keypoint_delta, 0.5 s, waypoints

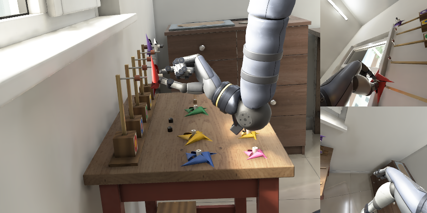R 377 -26 1610, 0 100 0, -76 0 65, 96, tips 15 -12 123, 21 106 124, 4 106 125, -13 107 122, -28 104 102. L -7 197 892, -99 -5 13, -12 67 -73, 0, tips 15 -38 124, 15 -61 125, 7 -44 67, -10 -41 60, -21 -40 54. Base. Camera 393, -2 29 96, 100 8 0

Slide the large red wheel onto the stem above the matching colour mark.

R500500500500500500500500500t500500500 L492495502500508499499508499t501495498i500505499m500500500r500500500l500500500 B500500500
